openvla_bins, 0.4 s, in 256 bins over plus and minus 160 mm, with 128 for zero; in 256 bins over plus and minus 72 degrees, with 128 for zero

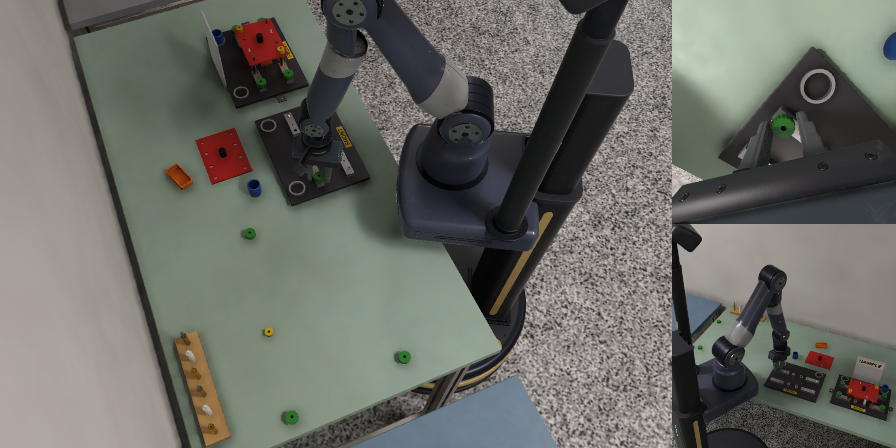R -41 -118 1528, 1 49 87, -99 -14 9, 33. Base. Camera 2134, -1 -50 -87

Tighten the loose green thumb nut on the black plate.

128 129 128 128 86 54 76 128 128 128
